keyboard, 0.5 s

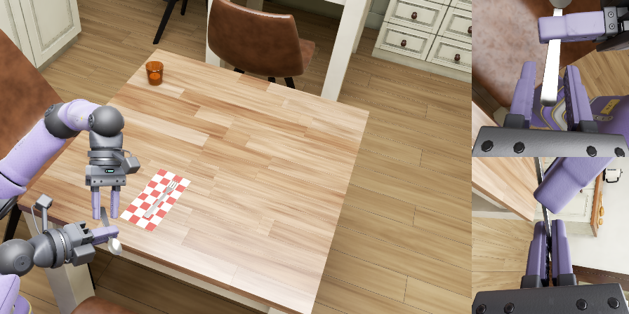R -174 798 548, 75 34 56, 31 -94 14, 3. L -190 788 588, 4 70 -72, -86 -34 -39, 25. Camera 1056, 6 72 69, 100 -8 0

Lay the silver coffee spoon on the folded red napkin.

R> z33 L> x25
